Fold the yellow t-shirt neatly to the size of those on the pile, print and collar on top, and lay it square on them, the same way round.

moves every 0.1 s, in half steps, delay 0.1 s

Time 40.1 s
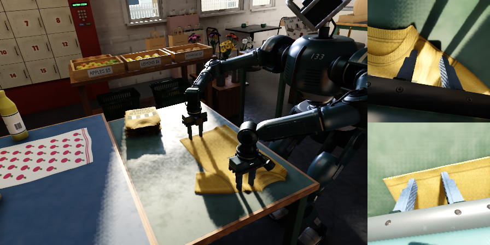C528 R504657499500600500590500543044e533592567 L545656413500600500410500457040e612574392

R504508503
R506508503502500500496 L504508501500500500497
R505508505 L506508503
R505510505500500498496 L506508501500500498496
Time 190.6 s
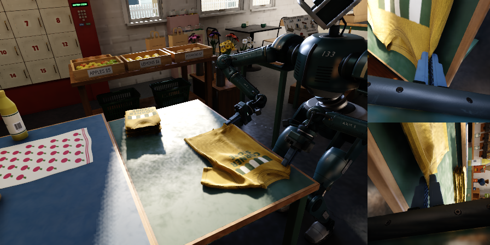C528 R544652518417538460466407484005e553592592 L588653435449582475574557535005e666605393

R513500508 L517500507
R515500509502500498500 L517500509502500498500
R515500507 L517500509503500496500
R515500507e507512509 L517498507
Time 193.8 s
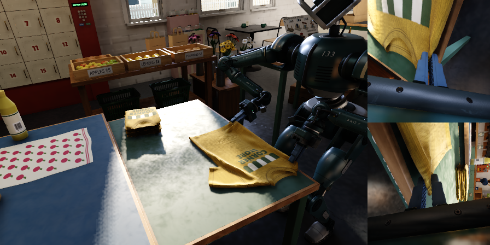C528 R552652521418541460464409482015e555596596 L596652439452585477577553536005e668605392

R496498510
R495500517500500498500
R494500525
R493498529500500498500e521488544
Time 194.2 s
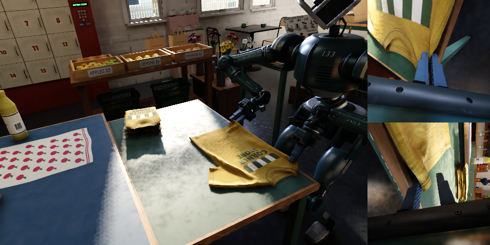C528 R551651523418541460463409482028e556594599 L596652439452585477577553536005e668605392

R493498531e529494554
R493500531500500498500e528490550 L500500500500500500510
R493500529503500496500e525486541 L500500500500500500504
R494498521e520488534 L500500500500500500504
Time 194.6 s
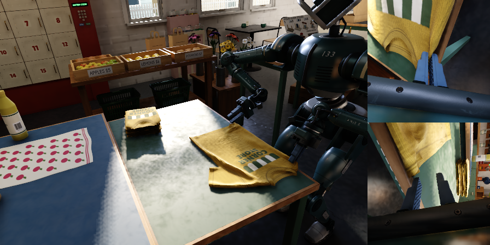C528 R549651530419543461462410482028e561592609 L596652439452585477577553536009e668605392

R488496510499502496500 L500500500
R482492501495506491503 L500498500500500500511
R474486496494508487500
R470484495493508483503
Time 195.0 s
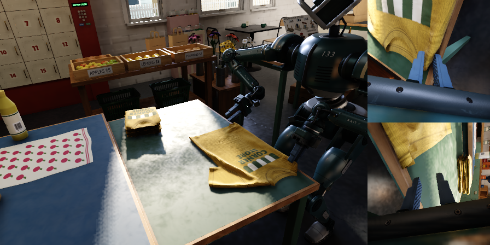C528 R547650533419545462459411482028e564589614 L596652439452585477577553536017e668605392

R467482494491510482500 L502496500502500498500
R468482494491510482500 L504494503503500496500
R471484493491510480500 L504488503503500494500
R473484493491510480503 L504484503503500492504
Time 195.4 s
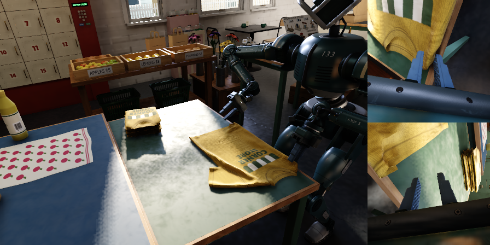C528 R540646532424554465445417492031e565584617 L596651440453585478577552537020e668605392

R475484492491510482500 L504484503503500492500
R478484488491510482500 L504482503503500492500
R484486487491514482500 L504480501503500492500
R486488487491518482500 L502480500503500492503
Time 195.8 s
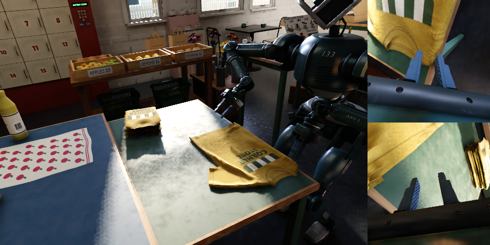C528 R534643530429562467433426503034e565580617 L597647440458588480580547538024e666603392

R486488489489522484500 L502480500504500490500
R486488489487524483503 L500478502506500491503
R488488490489524484500 L496474499506500489500
R488488488489524484500 L492472497506500487504
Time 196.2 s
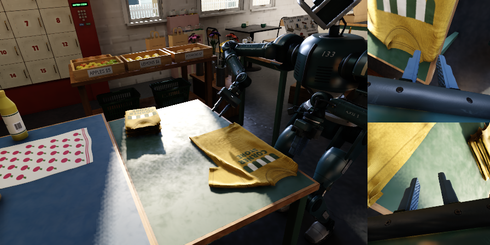C528 R531640527433569472426436521037e562578614 L597643440464592483583540539030e664601391

R488488488489524484500 L485472493506498487500
R488488488489524484500 L479470490506498487500
R488488490489524484500 L476470488506500487500
R488488490487524483500 L474472487506500487506
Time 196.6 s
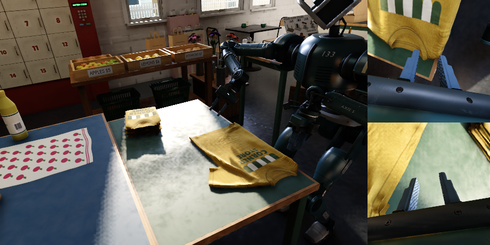C528 R528637524437575478424448540037e559577609 L594636439473596487586530541034e659598391

R490490488487524483500 L474476487506500487500
R490490488489524484500 L474480487506500489500
R490490490489524484500 L474486485506500491500
R490490490489526484500 L474492485503500492500
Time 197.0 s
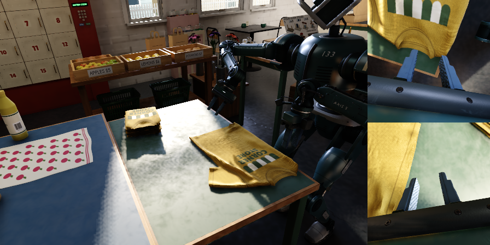C528 R525635522443580482428462558037e557576606 L589631436483598492589519542040e652595392

R492490490489524484500 L474494485503500494500
R492490490489524484500 L472494485503500494503
R493490491489524484500e494490487 L473494483503500494500
R493492491487524483500 L471496483503500494500
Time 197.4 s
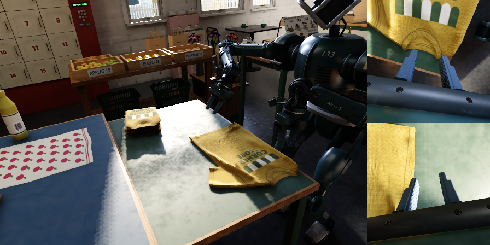C528 R523633520451586485437477574037e555575603 L583629433488599495589513543043e648594393

R493494491489524484500 L471498483503500494500
R495494493489524484503 L471496481501500494500
R495492491489524484500 L469496478501500494500
R495492493489524484500 L469498480503500494503
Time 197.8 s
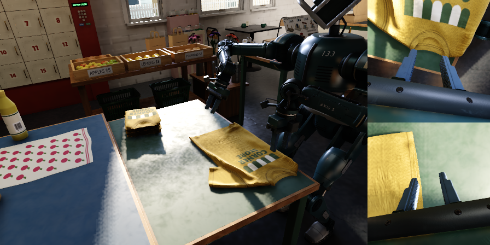C528 R522631518459590485450491586040e554574601 L576628429493600497590508543043e643593395

R497496493490520486500 L476500486503500494500
R499498496493514491500 L484500489
R500498498497506495500
hold
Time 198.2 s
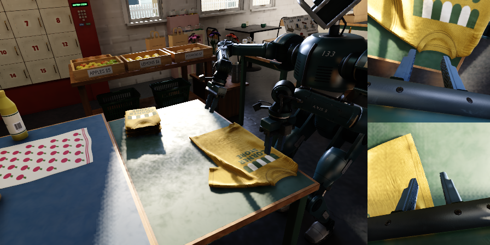C528 R521630516466593484463502593040e553574599 L571628425497600498590503543046e639592396

L500500500
hold
R498500500500502500500
R498500498498510498500 L498500498
R499500496499516496500 L496500497
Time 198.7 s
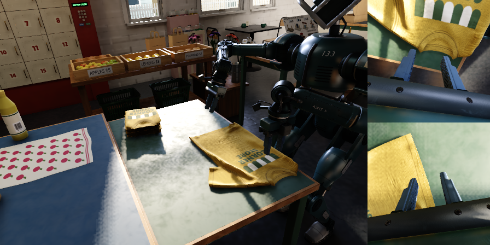C528 R521630516466593484465503593040e553574599 L570628425497600498590504543046e639592397

R497500493497524493500 L494500497
R495502493497532491500 L492502497
R495502493498534489500 L490502496500500498500
R495500491497534491500 L490502496
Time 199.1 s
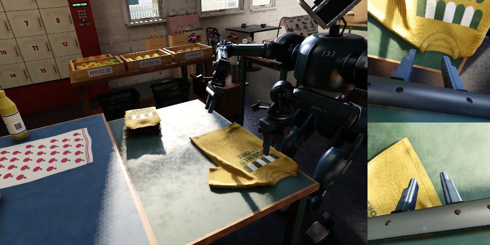C528 R521630515468594487479506598040e552574596 L570628424497600498590504543046e638592397

R495500491497534491500 L489502496
R497502491498534489500e492494476 L489502494e493500503
R497502491498534489500 L489502494e494492501
R495500491495534491503 L489502494500500498500
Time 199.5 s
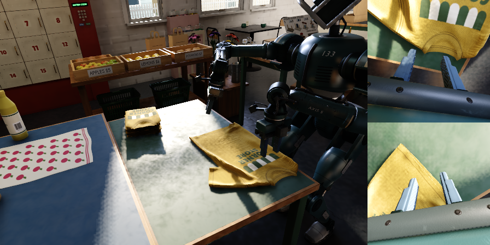C528 R520630513473596494509508599040e550574590 L567629423498600499590503543046e636592398

R497500491495534491500 L489502494
R497502491497534491500 L489504496
R498502489497534491500 L489502496
R498500489498534489500 L489502494502500500500
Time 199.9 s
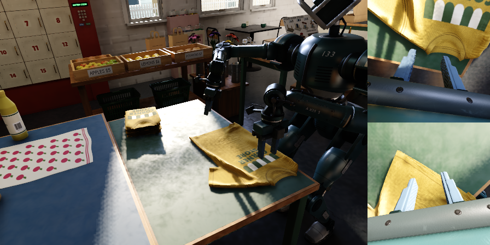C528 R519630512478598498532509594043e549574586 L565629422499600499590502543046e635591399

R496500489498532489500 L489502494
R496500489497534491500 L489502494
R497502491497534491500 L489502494500500498500
R497502491497532491500 L489502496
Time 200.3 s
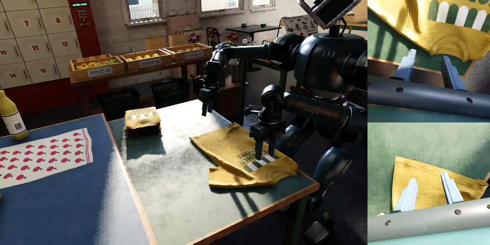C528 R518630509486599501559507580043e547575581 L562630421499600500590501543046e633591399

R498502489496534489500 L489502496
R498500489496534489500 L489502494
R498500489497534491500 L491502494
R496500489497532491500e497496483 L492502497
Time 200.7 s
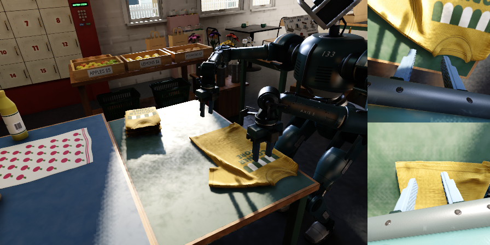C528 R518631507494600501578504562043e547576577 L559630420500600500590500543046e631590401

R497500491497528491500 L494502497
R499500494499520496500
R499500496498510498500 L498500500
hold
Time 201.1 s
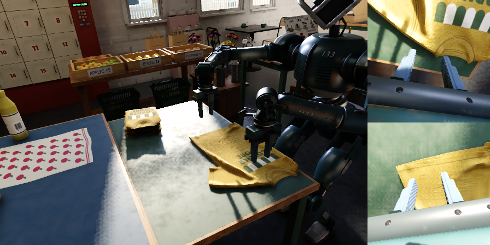C528 R517631505500600500590500545043e547576574 L558631419500600500590500543046e630590401

R500500500500500500500 L500500500500500498500
hold
hold
R500506500 L500506500
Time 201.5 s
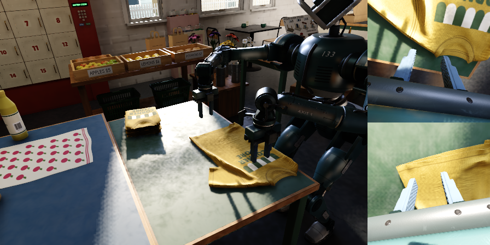C528 R517631505500600500590500543043e547576574 L558631419500600500590500543046e630590402

R500514498 L500514500
R499526496 L500526500
R499534496 L500532498
R501538496 L500534500
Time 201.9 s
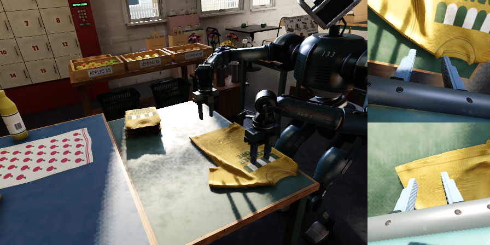C528 R517634504500600500590500543043e547577574 L558634419500600500590500543046e630592402

R501536494 L498536500
R501536494 L498536500
R501536494 L500536500
R501536494 L500534500
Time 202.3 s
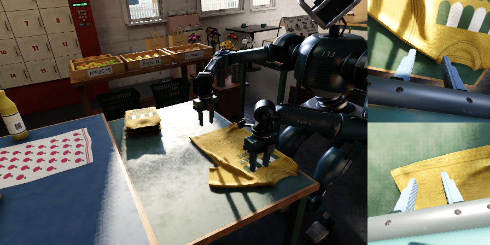C528 R517642503500600500590500544043e547581572 L558642419500600500590500543046e631595402

R501538496 L500534500
R499536496 L500536500
R501534496 L498534502
R501528496 L500526502
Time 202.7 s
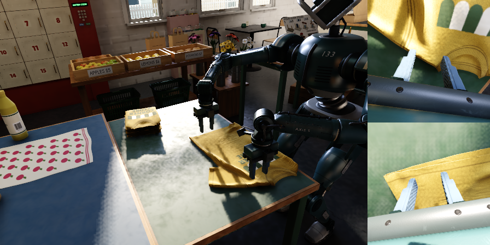C528 R517650502500600500590500544043e547585571 L558649419500600500590500543046e631598403

R501520496 L500518500
R500508498
Re498492498 L500502500
hold
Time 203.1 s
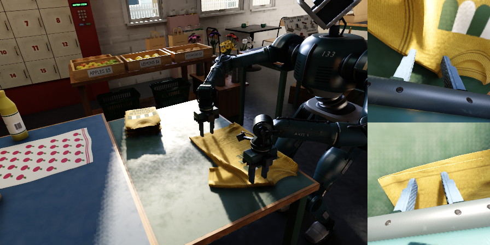C528 R518655502500600500590500544043e547587570 L558653419500600500590500543046e631600404

hold
hold
R500502500 L500502500
R500506500 L500504500
R500508500 L500506500
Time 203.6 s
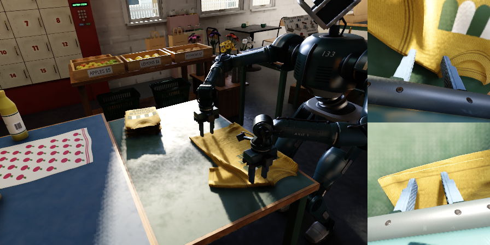C528 R518655502500600500590500544043e547586570 L558654419500600500590500543046e631600404

R500506500 L500508500
R500506500 L500508500
R500506500 L500506500500500500497
R500506500 L500506500
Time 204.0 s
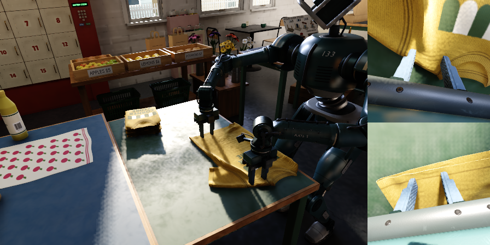C528 R518656502500600500590500544043e547587570 L558655419500600500590500543046e631601404

R500508500500502500497 L500508500500500500497
R502508502500502500508 L502508500
R502508502500500500497 L504508501500500500497
R504508503 L504508503
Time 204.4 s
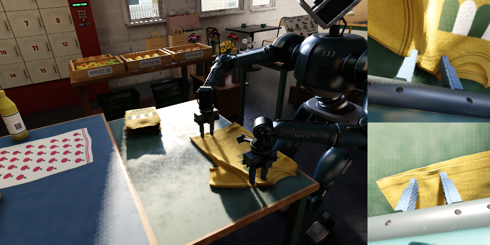C528 R518657502499600500590501543041e547587570 L558656419500600500590500543040e631601404

R506508503500500498493 L504508501500500500496
L506508503
R504508503500500500496 L504508501500500500497
R506508503 L506508501
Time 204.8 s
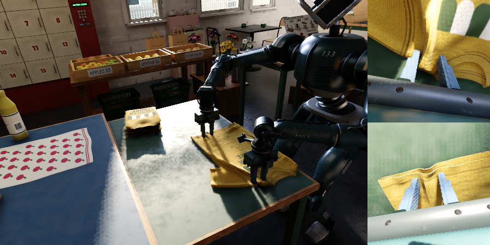C528 R518657502500600500590500543034e547587570 L558656420500600500590500543033e632601404

R505508505502500500496 L506508501500500500496
R505508505 L506508501
R504508503500500498497 L504508501500500498496
R506508503 L506508501
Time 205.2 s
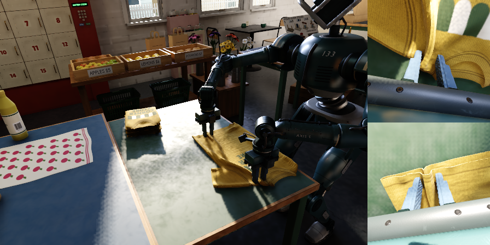C528 R519657502499600500590501543026e547587571 L559656420499600500590501543026e633602403

R506508503500500500496 L506506501500500500496
R506508503 L506508501
R506508503500500498496 L504508501500500500496
L506508503
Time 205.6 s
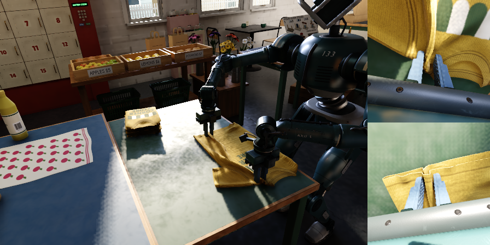C528 R520657503499600500590501543019e547587572 L560656420500600500590500543019e634602403

R506510503502500498496 L506508501500500498496
R505508505 L506508501
R505508505500500500497 L504508501500498500497
R505508505 L506508503
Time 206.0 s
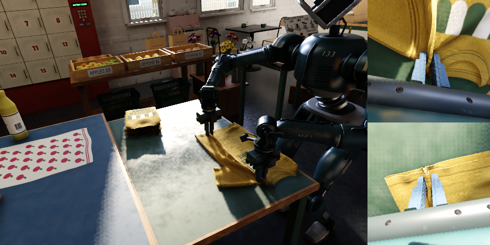C528 R521657503500600500590500543012e547587572 L561656421500600500590500543011e634602403

R506508503500500498497 L506508503500500498497
R506510503
L504508501
R504508503
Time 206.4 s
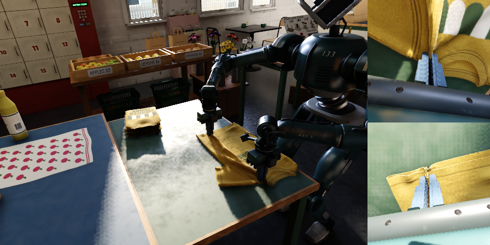C528 R521657503500600499590501543005e547587573 L562656421500600500590500543004e635602402

hold
R502508502502500500490 L502508500500500500490
R502510502
hold
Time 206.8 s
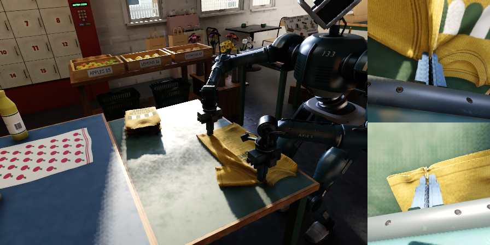C528 R522657504499600500590501543004e547587573 L562656421499600500590500543004e635602402

R502508502500500498500
hold
hold
R502510500
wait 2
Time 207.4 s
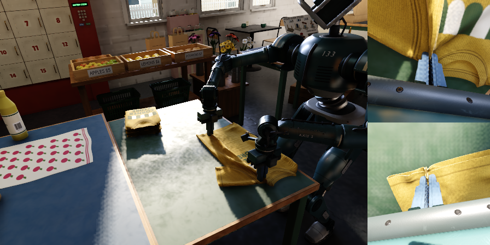C528 R522657504499600500590501543004e547588573 L562656421499600500590501543004e635602402

R504506503 L504504501500500498500
R505500505 L508500501
R507494505 L510494502
R509486506 L511486504
R511480508 L511480504
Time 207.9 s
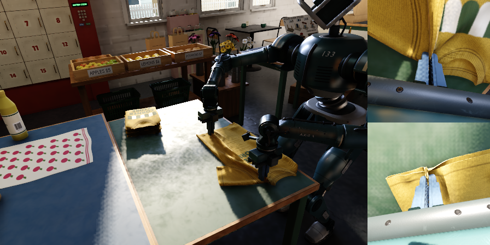C528 R523656504500600500590500543004e547587574 L563655422500600500590500543004e636602402

R515476509 L513476504500500498500
R517472509 L517474507
R518470511502498498500 L521472508
R518470511 L521470508
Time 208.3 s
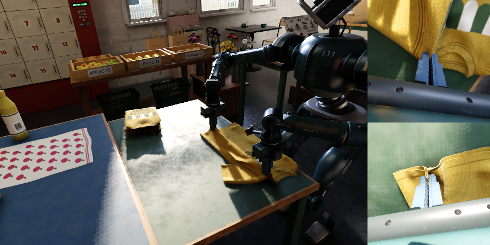C528 R526650506500600500590500543004e548585577 L567649423501600500590499543004e637600400

R519470509 L521470510
R520470512 L521470510
R520470512 L521470510
R520470512 L521470510
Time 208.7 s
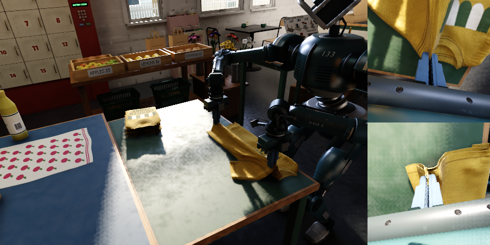C528 R530643509501600501590499544004e548582581 L571642425501600500590499543004e640599398

R520470512 L521472508
R522470512 L521472510
R522472512 L523472510
R520472512 L523472510e512478488
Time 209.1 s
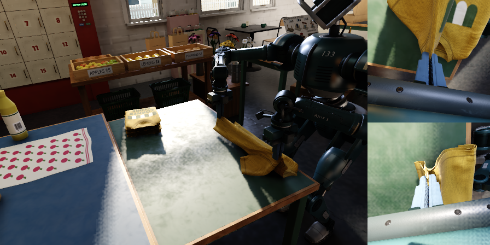C528 R535636511501600500590499544004e548580584 L576636427501600500590499543004e642597396

R523470510 L523470510e511466486
R522472512e504480513 L523472510e508470489
R522472512 L522472512e510472490
R525472510 L522472512e512474490
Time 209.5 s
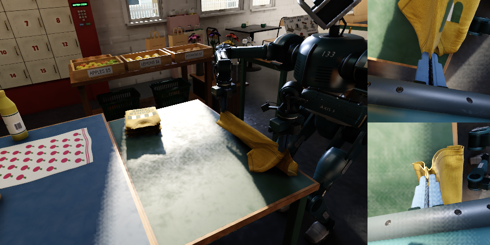C528 R540630513501600500590499544004e549576588 L581630429501600500590499543004e645591393

R524472512 L522472512e512480492
R524472512 L522472512e509482493
R524474512 L522472512e507474493
R524474512 L524474512e514470490
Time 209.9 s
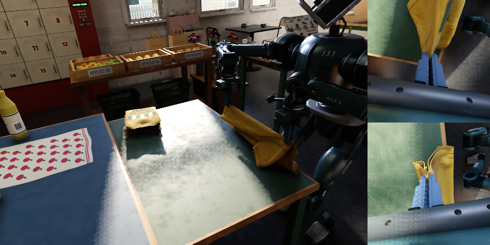C528 R545624516501600500590499544004e550573590 L586624432501600500590499543004e647586392

R524474512 L524474512
R523476510502500502500 L520476512
R521480508 L519480509e509482495
R517484507 L517482509e511476494
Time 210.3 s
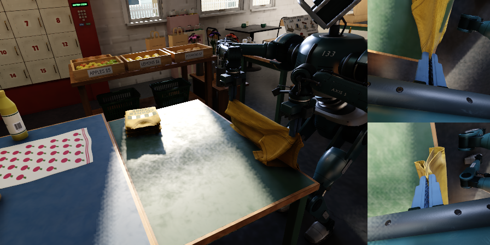C528 R551618518500600501590500543004e551571593 L591618435501600500590499543004e649581390

R515486507 L513486508e505480497
R511490506 L509490506e502490498
R508492503 L508490503e504492499
R504494503 Le502492498
